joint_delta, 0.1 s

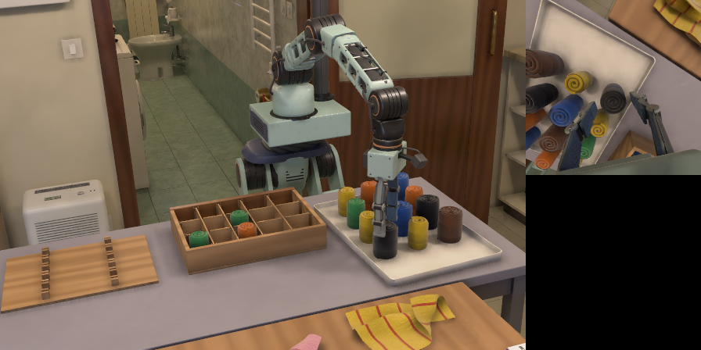R joints 3 59 6 51 -6 70 -43, 694 -6 95, -1 0 -100, 71 -70 -1, 74. Torso joints 373. Base. Camera 1948 -633 801, -89 24 -39, 28 96 -5

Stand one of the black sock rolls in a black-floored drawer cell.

R502501501510501486499500 B500500500
